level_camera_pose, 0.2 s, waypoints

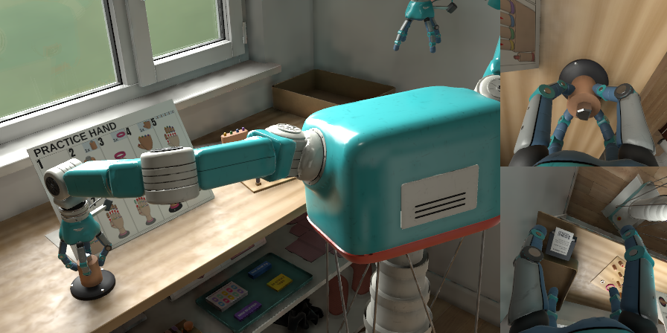R 467 468 1642, 0 100 0, -94 0 -35, 126, tips 0 -73 123, 72 0 123, 0 72 123, -72 0 123. L -408 735 1001, 0 100 -1, 98 0 21, 38, tips 0 26 122, 25 0 122, 0 -25 122, -26 0 122. Base. Camera 797, -3 46 89, 100 7 0
R617617660500600500406500465126t500500500i500500500m500500500r500500500 L398684500500600499598500521038t500500500i500500500m500500500r500500500 B500500500

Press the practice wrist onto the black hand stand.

R617617661 L398684501500600499598500521025t500501500i499500500m500501500r501500500
